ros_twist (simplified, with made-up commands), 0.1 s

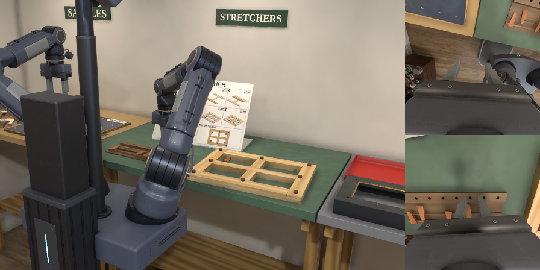R 424 42 60, 10 1 -100, 10 -100 0, 26. L 202 398 240, 0 0 -100, 12 -99 0, 59. Base. Camera -839 -816 560, 83 46 -30, 49 -87 2

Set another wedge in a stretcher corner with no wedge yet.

right_twist: {linear: {x: -0.057, y: 0.256, z: 0.000}, angular: {x: -0.03, y: 0.20, z: 0.03}}
right_gripper: {position: 0.026}
left_twist: {linear: {x: 0.000, y: 0.000, z: 0.000}, angular: {x: 0.00, y: 0.00, z: 0.00}}
left_gripper: {position: 0.059}
cmd_vel: {linear: {x: 0.000, y: 0.000}, angular: {z: 0.00}}
